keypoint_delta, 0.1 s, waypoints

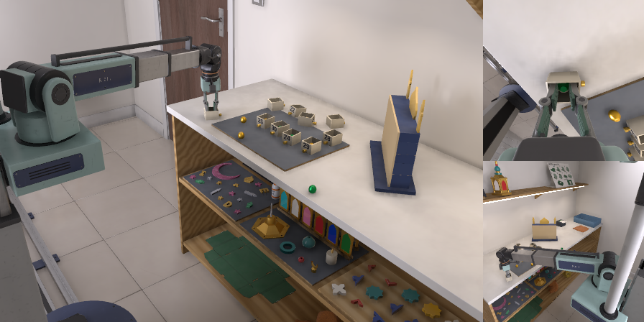R -118 764 1784, 0 100 0, 98 0 19, 20. Base. Camera 801, 0 49 87, 100 -1 0

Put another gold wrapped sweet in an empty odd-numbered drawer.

R519461490500499502500499502 B500500500
